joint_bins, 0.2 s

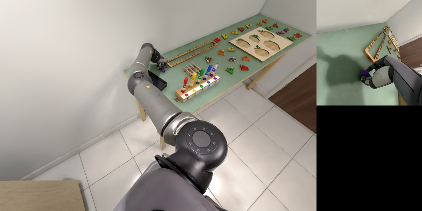R joints 80 8 -83 47 59 -60 62, 502 -546 15, -4 1 -100, -28 -96 0, 5, tips 13 27 104, 13 53 105, 6 37 55, -8 34 50. Torso joints 683. Base. Head -48 58. Camera 97 -53 580, 35 -39 -85, -75 -66 0

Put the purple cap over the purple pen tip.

138 123 124 140 128 124 118 0 128 128 128 128 128 128 128 128 128 128 128 128 128 128 128 128 128 128
